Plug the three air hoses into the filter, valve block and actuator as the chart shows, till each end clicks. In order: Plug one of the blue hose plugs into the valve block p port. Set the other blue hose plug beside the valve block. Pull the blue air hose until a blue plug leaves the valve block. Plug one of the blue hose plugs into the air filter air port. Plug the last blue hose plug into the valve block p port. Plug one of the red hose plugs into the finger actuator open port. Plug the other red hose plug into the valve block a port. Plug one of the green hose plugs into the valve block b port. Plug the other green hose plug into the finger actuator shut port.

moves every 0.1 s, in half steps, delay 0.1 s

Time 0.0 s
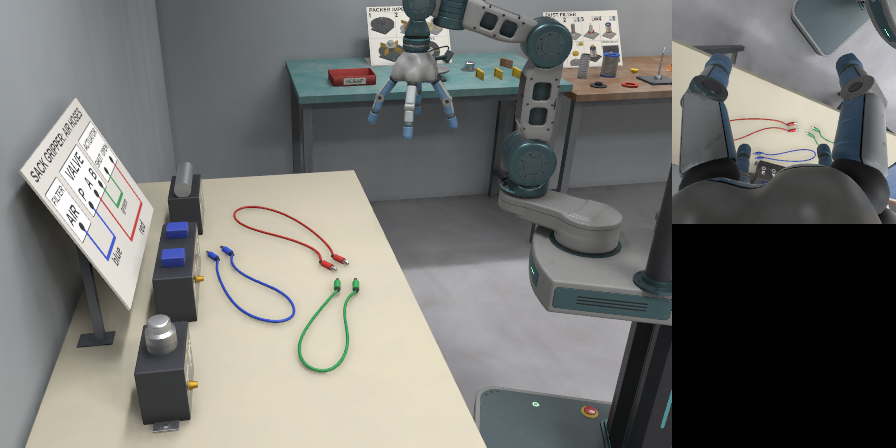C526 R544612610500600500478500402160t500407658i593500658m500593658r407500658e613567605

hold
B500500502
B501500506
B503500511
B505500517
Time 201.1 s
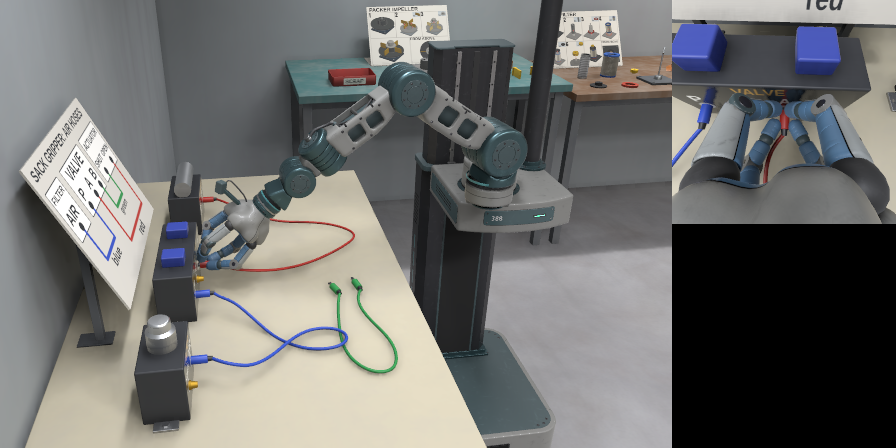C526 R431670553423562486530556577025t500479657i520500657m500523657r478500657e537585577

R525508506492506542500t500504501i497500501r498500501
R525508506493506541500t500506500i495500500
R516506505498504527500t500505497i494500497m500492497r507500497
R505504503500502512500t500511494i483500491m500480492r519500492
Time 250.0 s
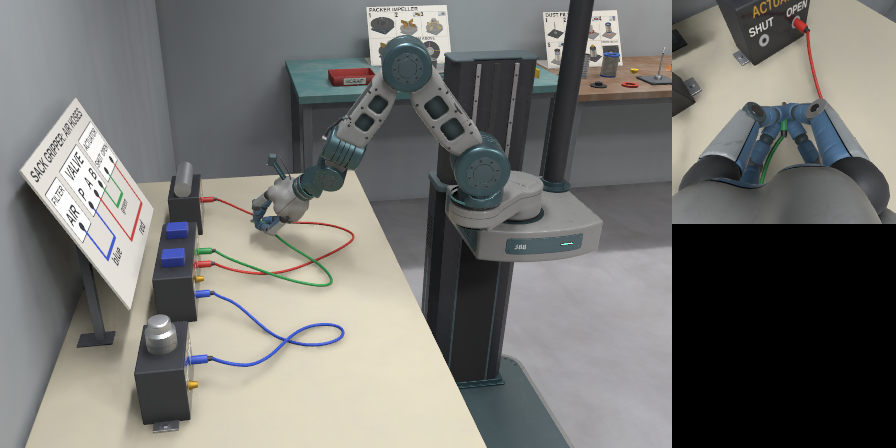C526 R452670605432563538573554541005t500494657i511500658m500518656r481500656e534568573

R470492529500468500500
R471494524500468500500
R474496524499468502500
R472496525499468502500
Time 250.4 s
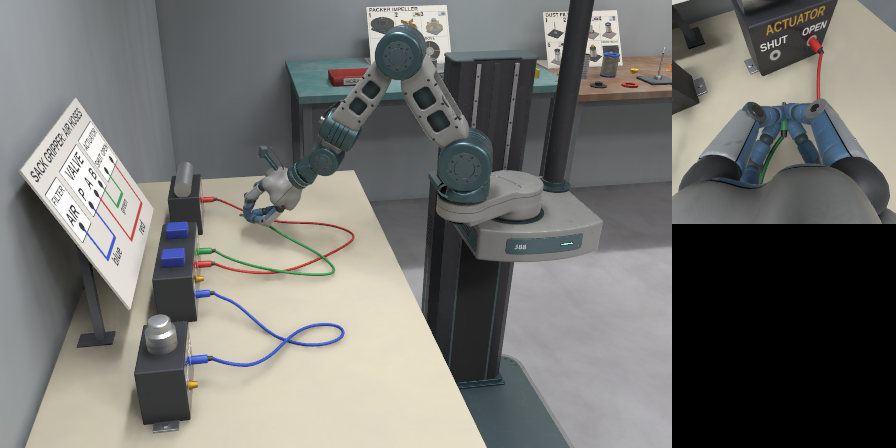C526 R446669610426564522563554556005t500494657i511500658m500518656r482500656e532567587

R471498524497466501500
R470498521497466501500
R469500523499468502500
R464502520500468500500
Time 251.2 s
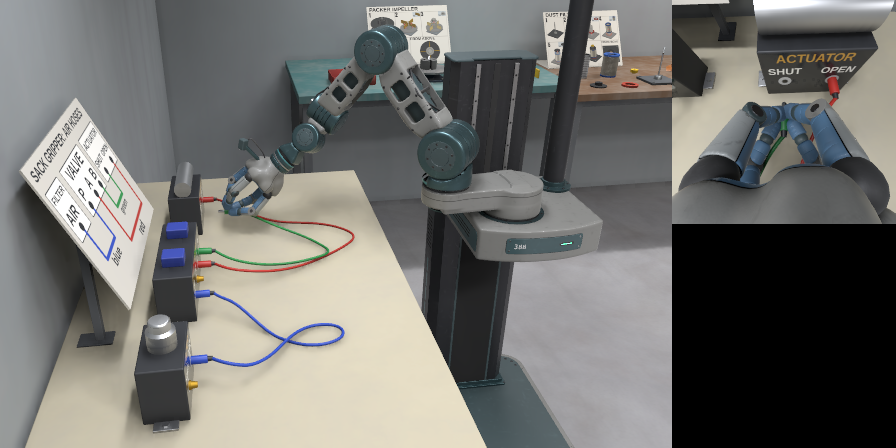C526 R432669618424564490536555576005t500494657i511500658m500518656r482500656e524573611

hold
R500500500
hold
R498500499
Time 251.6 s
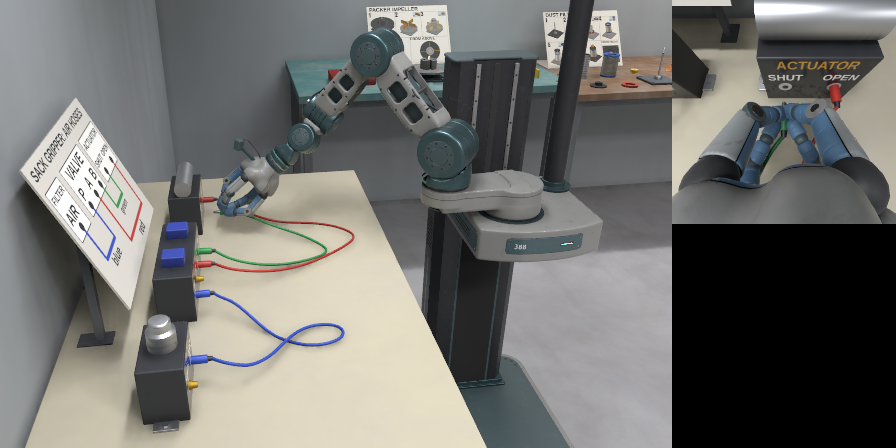C526 R431670618424564489534555576005t500494657i511500658m500518656r482500656e523573612

R489500498
R478498498501498498500
R471498498
R472498499
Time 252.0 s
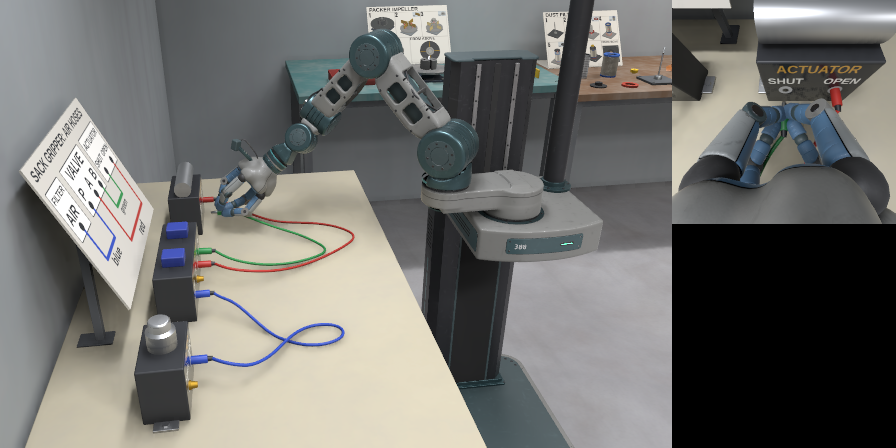C526 R427669617424564488534554577005t500494657i511500658m500518656r482500656e521575611

R485500498498500499500
R496498500
hold
hold
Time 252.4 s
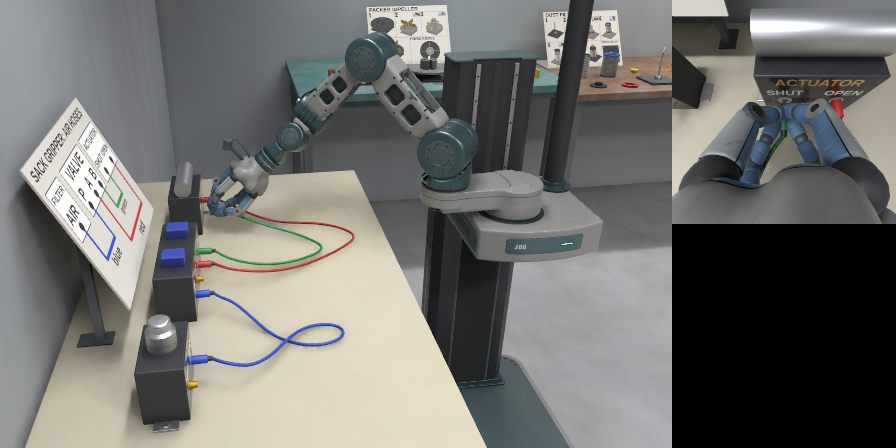C526 R424669617425565488534555577005t500494657i511500658m500518656r482500656e520575611

R500500500
R497502501
R493502500
R489500498
R489498498
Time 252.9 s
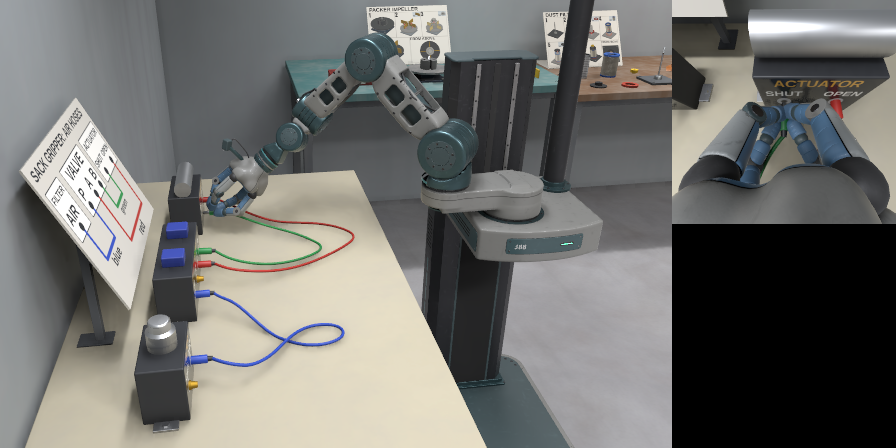C526 R423670617425564488534554577005t500494657i511500658m500518656r482500656e519576611

R489498498
R488500497
R486498496r525500485
hold
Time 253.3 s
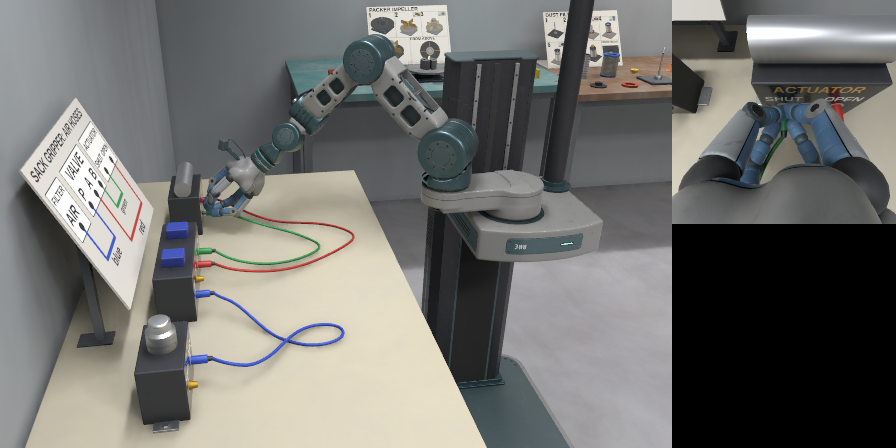C526 R422670617425565488535554576005t500494657i511500658m500518656r482500656e519577611

hold
hold
Rt500516488i473500481m500477486r523500486
R498498499t500504494i487500490m500487493r513500493
R500498500t500488499i506500497m500500499r500500499
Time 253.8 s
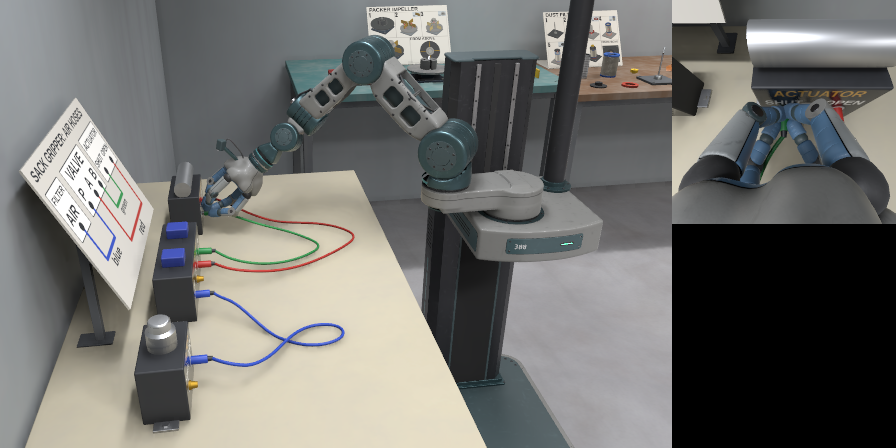C526 R421669617425565488535554577005t500494657i511500658m500518656r482500656e518577611

R504500500501498503500t500482501i514500500m500506501r494500501
R511504502500500512500m500506501r494500501
R516506505498500522500m500505502r495500502
R517506503495500527500t500496501m500503501r496500501
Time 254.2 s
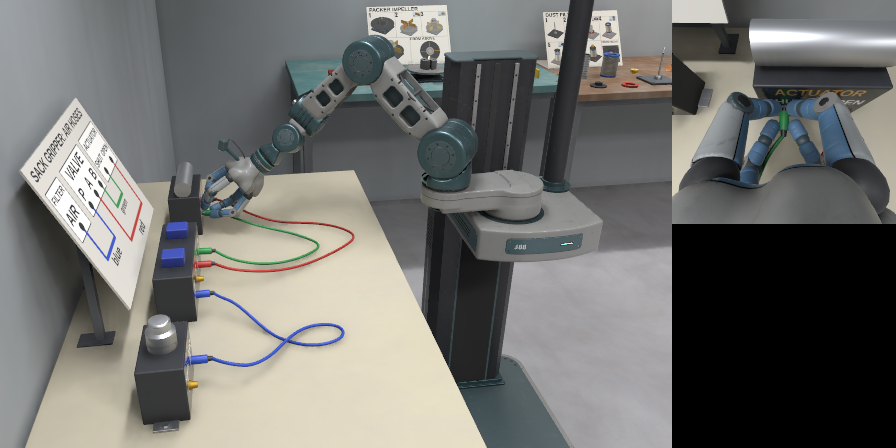C526 R422670617421560488531556577027t500477657i522500657m500524657r476500657e519578613

R518506504495502527500t500504500i496500500m500496500r503500500
R518506504496502528500m500495500r505500500
R517506506496500528500t500505500m500495500
R510506506497500517500t500505500i496500500m500495500r505500500
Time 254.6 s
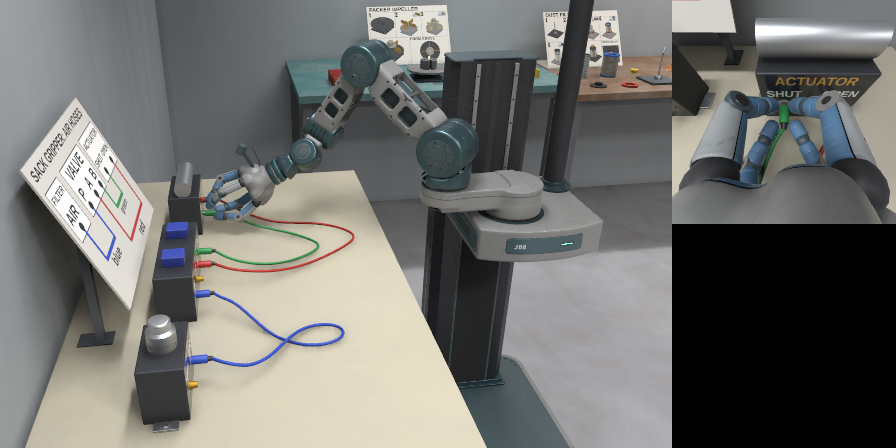C526 R425670617411543487519563575023t500480657i521500657m500521657r478500657e517584621

R504504505499500506500t500504500i496500500m500495500r505500500
R500500500t500502499i497500499m500497498r504500498
R497500501t500508496i488500494m500487494r513500494
R493500500t500514492i479500488m500477487r523500487
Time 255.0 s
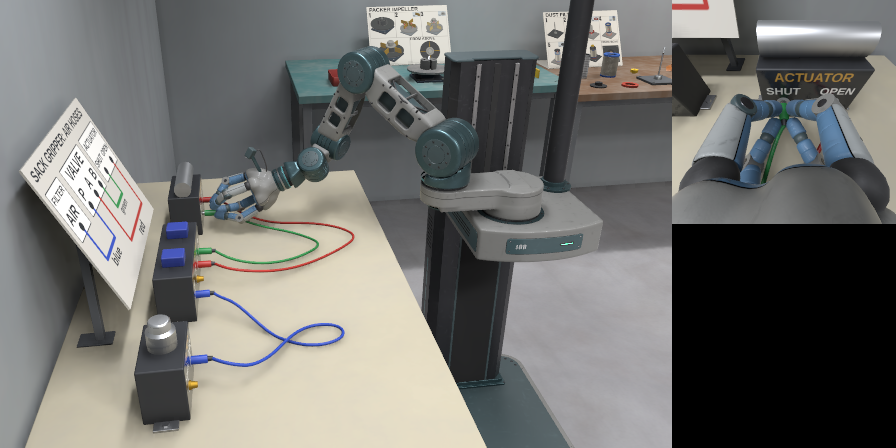C526 R426671618409538486516565574016t500484657i517500657m500518658r481500658e516586623

R489498498t500517490i474500484m500471482r529500482
R484496495i480500487
R480496495t500512493
R476498492r526500484
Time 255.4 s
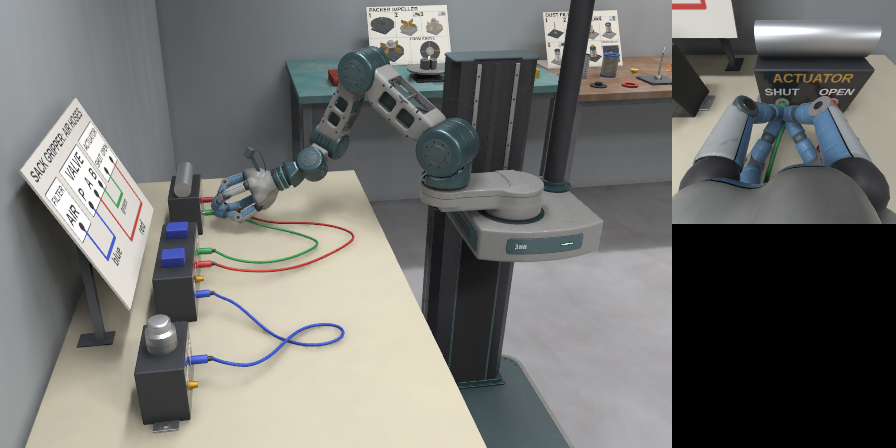C526 R425671618409539487517565574006t500490653i508500653m500515656r486500655e516585622

R474498493
hold
hold
R483498497
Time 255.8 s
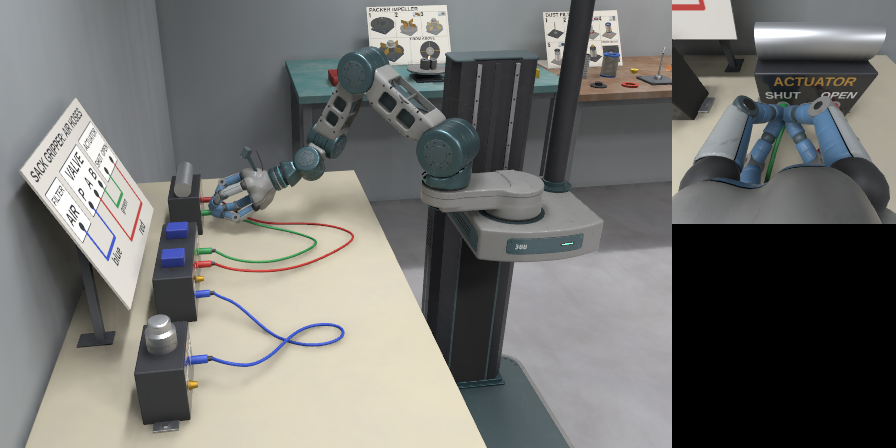C526 R424671617409539487517565574006t500490653i508500653m500515656r486500655e515585621

hold
Rt500511494i482500488m500474484r525500485
R490498496t500505497i490500493m500482489r517500490
R498498499t500493502i506500501m500498498r501500498
R500498500t500485504i517500505m500510502r489500502
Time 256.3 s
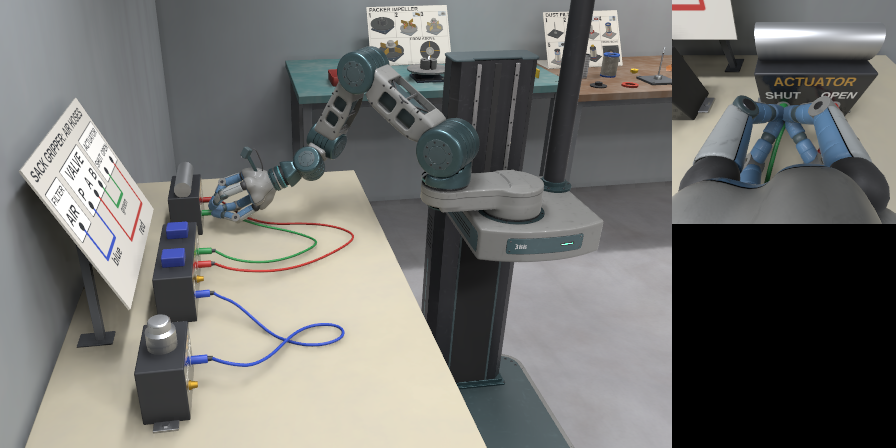C526 R424670617409539487517565574007t500490654i509500653m500516656r485500655e516585621

R502500501t500485504i517500505m500511502r488500502
Rt500490502m500511501r489500502
R503502502i506500501m500508500r491500501
Rm500506500
